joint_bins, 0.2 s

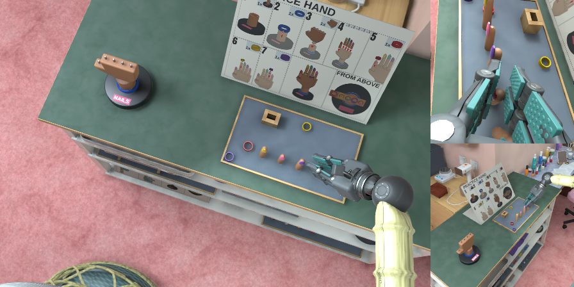R joints 111 66 66 94 137 63 -68, 774 -358 73, 11 68 -73, 99 -15 1, 16. Torso joints 510. Camera 387 -281 1343, 23 14 -96, 51 -86 0

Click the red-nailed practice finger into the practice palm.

130 128 129 128 128 130 130 17 128
